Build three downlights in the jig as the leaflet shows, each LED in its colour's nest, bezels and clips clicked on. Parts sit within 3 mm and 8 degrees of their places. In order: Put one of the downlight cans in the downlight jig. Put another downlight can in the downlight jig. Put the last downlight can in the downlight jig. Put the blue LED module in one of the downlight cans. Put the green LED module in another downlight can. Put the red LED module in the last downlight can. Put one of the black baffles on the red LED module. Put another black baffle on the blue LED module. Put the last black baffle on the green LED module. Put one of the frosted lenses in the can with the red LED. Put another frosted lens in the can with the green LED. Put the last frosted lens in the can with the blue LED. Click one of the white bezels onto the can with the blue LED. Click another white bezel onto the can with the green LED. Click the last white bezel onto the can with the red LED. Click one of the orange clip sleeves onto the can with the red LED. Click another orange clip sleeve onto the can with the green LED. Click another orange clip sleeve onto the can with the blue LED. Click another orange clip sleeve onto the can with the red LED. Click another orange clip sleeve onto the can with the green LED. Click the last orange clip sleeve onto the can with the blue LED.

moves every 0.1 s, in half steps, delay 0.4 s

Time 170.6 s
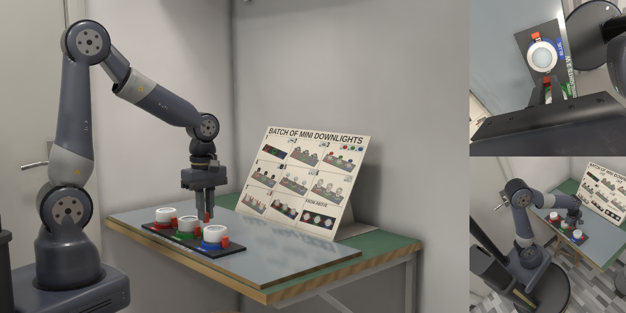C509 R483595583500600500420500440014e423485555

hold
R500512500
R500522500
R500526500
R501526498
R499522497
R500518500
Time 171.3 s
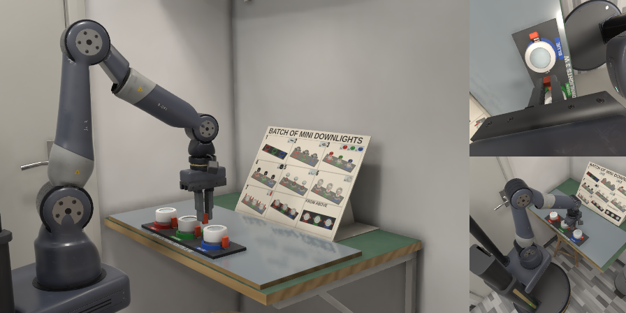C509 R483596583500600500420500439014e424485556

R500520500
R500520500
R498518499
R500518500
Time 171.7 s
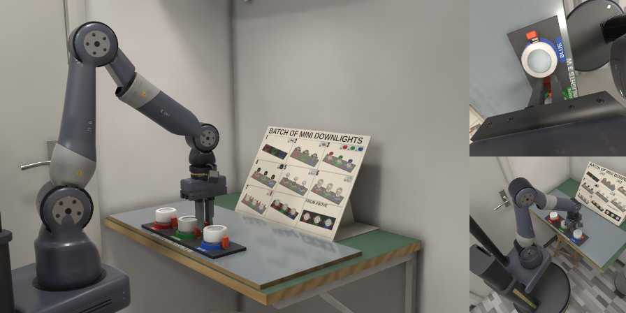C509 R483601583500600500420500439014e427486557

R500516500
R500522500
hold
hold
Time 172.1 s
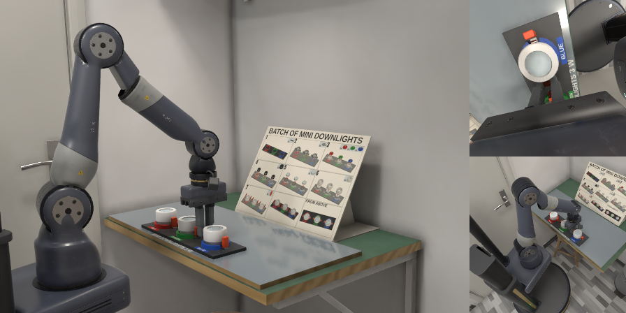C509 R483605583500600500420500439014e430487558

R498510499
R498502499502500501512
R498500499
hold
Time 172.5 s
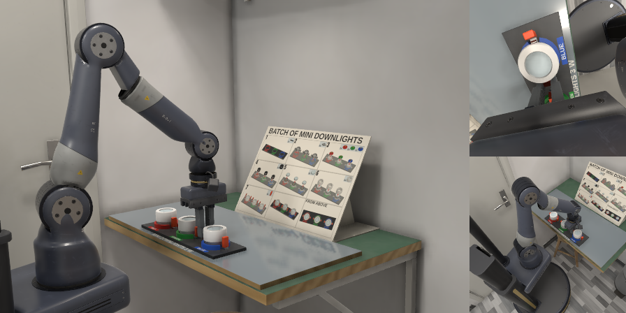C509 R484605583500600500420500440014e430487558

hold
R500494500
R500474500
R500450500500500500540
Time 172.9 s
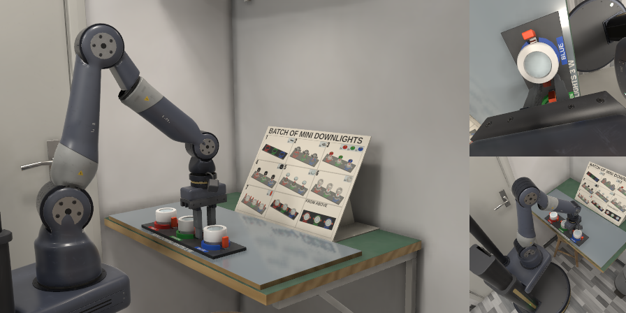C509 R483606583500600500420500440026e430487558

R498422499500500500540
R496400498500500500540
R489392494500500500540
R482398490500500500540
